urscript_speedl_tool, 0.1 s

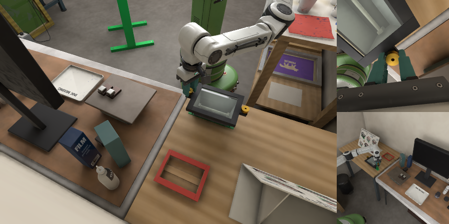R 67 560 501, 0 100 0, -80 0 -60, 26. Base. Camera 692, -2 81 58, 100 3 0

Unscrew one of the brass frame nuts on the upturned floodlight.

speedl(in_tool([0.000, 0.000, 0.000, 0.01, 0.00, -2.13]), a=5)
rq_move(255)
set_base([0.000, 0.000, 0.00])
